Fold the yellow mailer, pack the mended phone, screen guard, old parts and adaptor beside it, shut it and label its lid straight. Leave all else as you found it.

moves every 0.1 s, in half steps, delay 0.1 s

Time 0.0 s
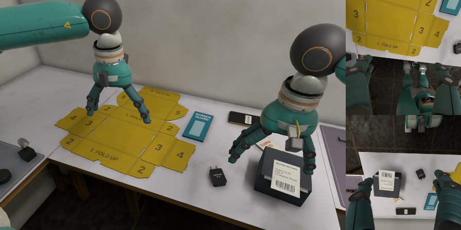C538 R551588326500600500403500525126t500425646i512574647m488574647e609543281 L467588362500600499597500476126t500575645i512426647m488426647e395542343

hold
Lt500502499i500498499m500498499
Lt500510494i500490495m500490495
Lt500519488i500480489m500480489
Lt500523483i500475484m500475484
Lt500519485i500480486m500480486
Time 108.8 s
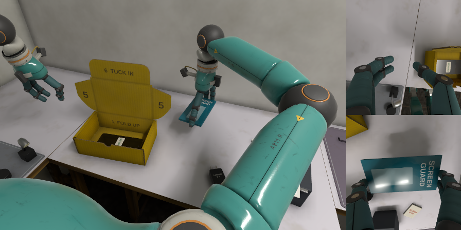C538 R527608395500600501551499586126t500417641i512579644m488579644e566559329 L405601398514596525597492478040t500529645i512472647m488472646e334551345

R516494430499550501500e541486448
R489496432499552501500e527486459
R461500436497552500500
R441500440500552500500
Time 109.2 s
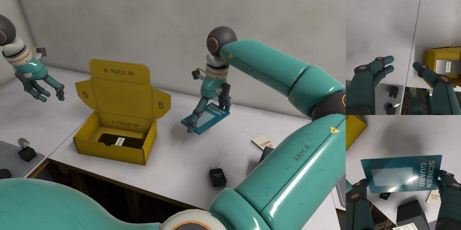C538 R528606379500600500579500561126t500417641i512579644m488579644e573556320 L405601398514596525597492478040t500529645i512472647m488472646e334551345

R431502442500552500500
R429504445499552501500
R425504452499548501500
R419504463499544501500e470482529
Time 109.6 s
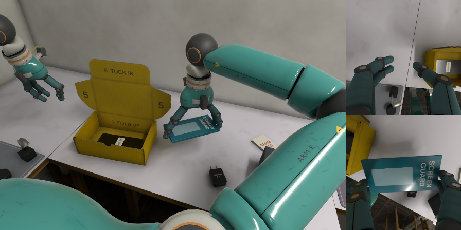C538 R515607368501600500595499531126t500417641i512579644m488579644e572554320 L405601398514596525597492478040t500529645i512472647m488472646e334551345

R410504482499538501500e454484547
R402504499499530501500e437484559
R396506518499524501500
R392506528499522501500
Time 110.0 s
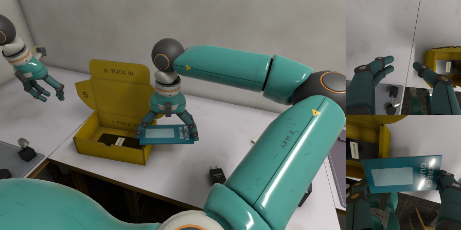C538 R493608365500600500600500501126t500417641i512579644m488579644e557550334 L405601398514596525597492478040t500529645i512472647m488472646e334551345

R389506531500520500500
R392504531501518501500
R405504526501516501500e412494539
R422504523500514500500
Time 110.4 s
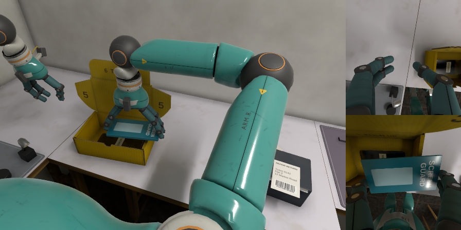C538 R469609371500600500599500486126t500417641i512579644m488579644e536550346 L405601398514596525597492478040t500529645i512472647m488472646e334550345

R445504518501510501500
R466502510
R486500503501502501500
hold
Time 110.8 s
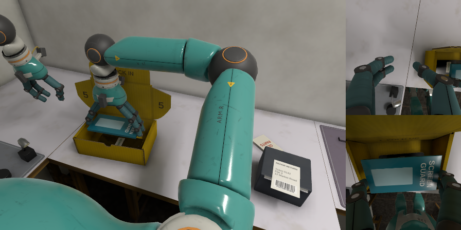C538 R458610374500600500598500480126t500417641i512579644m488579644e528550349 L405601398514596525597492478040t500529645i512472647m488472646e334550345

hold
hold
hold
R500510500
R500522500t500512505i500492503
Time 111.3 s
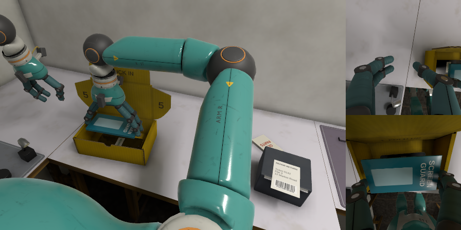C538 R458610375500600500598500480126t500417641i512579644m488579644e528550349 L405601398514596525597492478040t500529645i512472647m488472646e334550345

R500536500
R500548500
R500556497
R501554499
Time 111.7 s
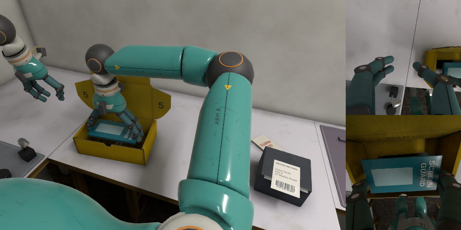C538 R458619375500600500598500480126t500418641i512579644m488579644e529555350 L405601398514596525597492478040t500529645i512472647m488472646e334550345

R500544500
R500534500
R500524500
R500514500
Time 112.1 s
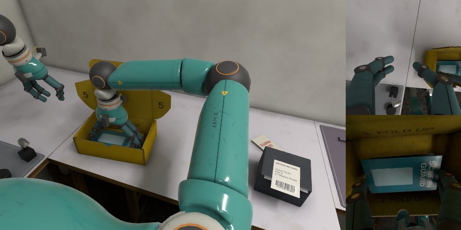C538 R458628374500600500598500480126t500418641i512579644m488579644e529560351 L405601398514596525597492478040t500529645i512472647m488472646e334550345

hold
R500502500
hold
R500502500
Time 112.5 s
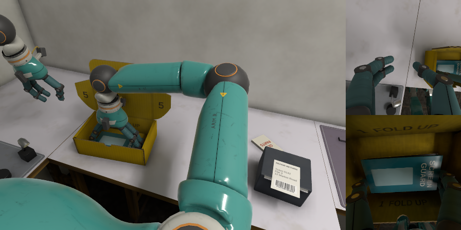C538 R458629374501600500598499480126t500418641i512580644m488580644e528560352 L405601398514596525597492478040t500529645i512472647m488472646e334550345

Rt500509504i500493503m500493503
R500500500t500503501i500498501m500498501
R500496500t500499500i500501500m500501500
R500478500t500498499i500502499m500502499e501484496
R500456500t500497498i500503498m500503498e503470491
R500432500t500496497i500504497m500504497
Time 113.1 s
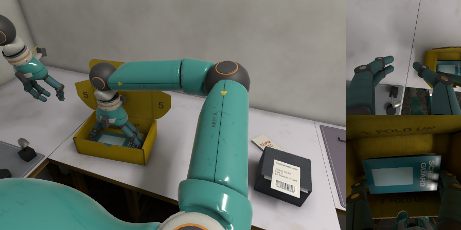C538 R458624374500600500598500480126t500415640i512582643m488582643e529557351 L405601398514596525597492478040t500529645i512472647m488472646e334551345

R500420500t500495496i500507495m500506495
R500430500
R500450500
R500474500i500501499
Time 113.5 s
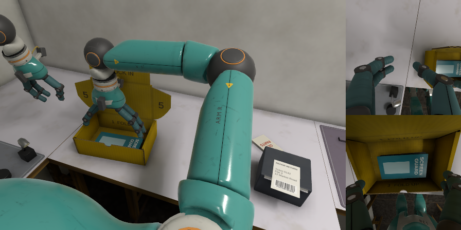C538 R458610374500600500598500480126t500411637i512588638m488587638e529550348 L405601398514596525597492478040t500529645i512472647m488472646e334551345

hold
hold
R500500500
R503500500t500504503i500495503m500497502
R517498497500498500500t500512508i500487508m500489507
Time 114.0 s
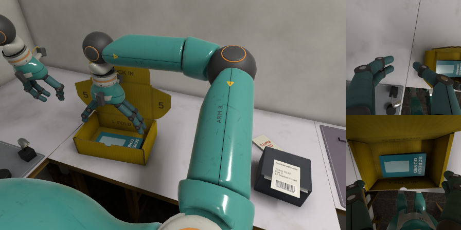C538 R458609374500600500598500480126t500411637i512587638m488588638e529549348 L405601398514596525597492478040t500529645i512472647m488472646e334551345

R536496490500494500500t500512508m500489507
R567490481500490500500t500512507i500488506m500490507
R597486472500486500500t500511503i500488503m500490504e589492460
R614486469499482499500t500509501i500489501m500489502
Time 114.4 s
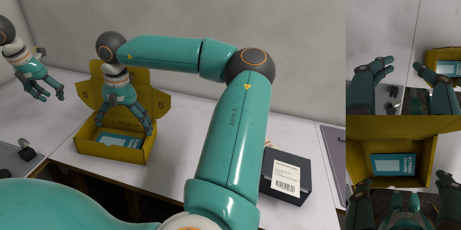C538 R472607370500600501599500487126t500425645i512573646m488576645e542549343 L405601398514596525597492478040t500529645i512472647m488472646e334551345

R618486467499482499500t500506500i500487500m500488501
R619486466500482500500i500489500m500487500
R618484467500482500500t500502500i500488500m500488500e592504419
R621484473499480499500t500509500i500490500m500488500e580506416
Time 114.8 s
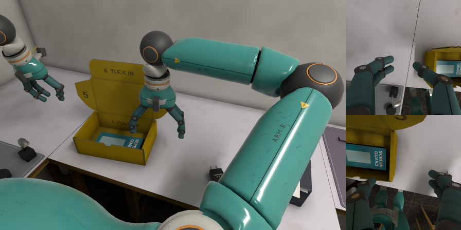C538 R498603363499600501600501501111t500431645i512558647m488560647e564550327 L405601398514596525597492478040t500529645i512472647m488472646e334551345

R620488480499480499500t500510500i500495500m500495500e571510415
R620492494499482499500t500511500i500496500m500495500e559510419
R621496508500482497500t500509500m500496500
R620500521500482497500t500503500m500497500
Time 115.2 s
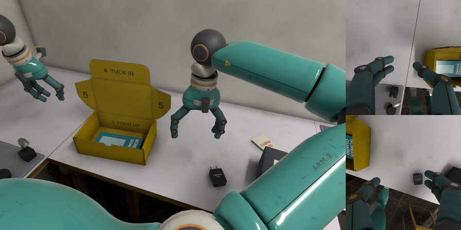C538 R521601361499600500599501513094t500442646i512552647m488554646e575551313 L405601398514596525597492478040t500529645i512472647m488472646e334551345

R619502531500482500500t500508501i500490500m500490500
R620502535500480500500t500502500i500499500m500499500
R622502534500480497500t500501500i500499500m500499500
R620502532500482497500t500500499i500504500m500503500
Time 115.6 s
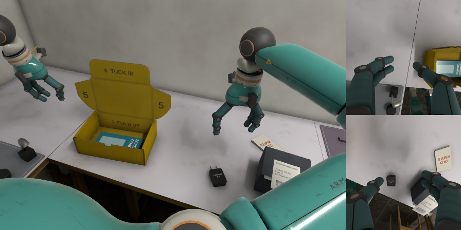C538 R551602368499600499596501529084t500448646i512548647m488549647e582556301 L405601398514596525597492478040t500529645i512472647m488472646e334550345

R617504533501482499500
R609510530501482499500e501504499
R596522526501482499500e500504503
R571538520501486499500
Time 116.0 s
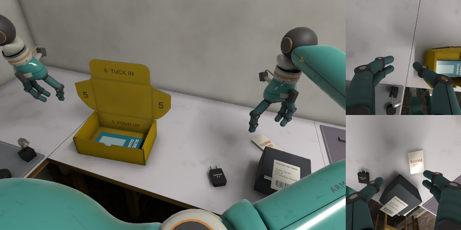C538 R573603373499600500592501539085t500448645i512550647m488550647e583557300 L405601398514596525597492478040t500529645i512472647m488472646e334551345

R546558512500488497500
R527572506500490497500
R511574502501494499500
R506558500501496499500
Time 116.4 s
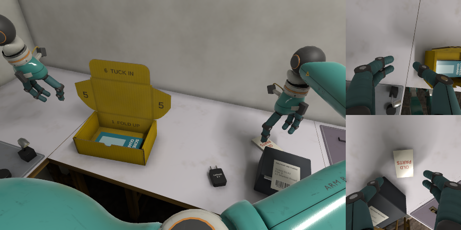C538 R582619375500600500588500547085t500448645i512550647m488550647e584562301 L405601398514596525597492478040t500529645i512472647m488472646e334550345

R503536500
R500516500
hold
R500500500
